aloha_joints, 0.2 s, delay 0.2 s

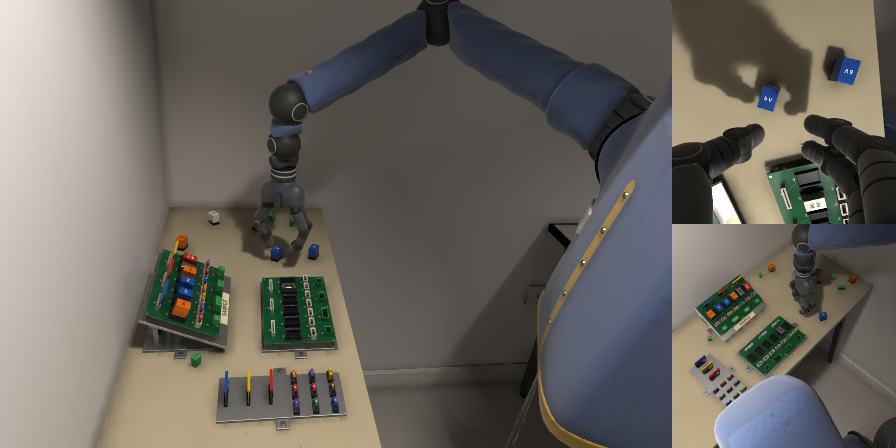R joints 109 42 -126 103 -64 9 -39, 766 -306 73, 0 0 -100, -99 -13 0, 40, tips 0 -32 177, 15 30 178, -15 31 178. Torso joints 704. Base. Camera 312 745 748, 25 -84 -47, -94 -32 7
[1.905, 0.730, -2.207, 1.793, -1.119, 0.149, -0.687, 0.26, 0.000, -0.032, 0.177, 0.015, 0.030, 0.178, -0.015, 0.031, 0.178, 0.704, 0.000, 0.000, 0.000]

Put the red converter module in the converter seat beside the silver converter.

[1.846, 0.750, -2.168, 1.537, -1.163, 0.205, -0.686, 0.27, 0.000, -0.033, 0.177, 0.015, 0.030, 0.178, -0.015, 0.031, 0.178, 0.703, 0.000, 0.000, 0.000]
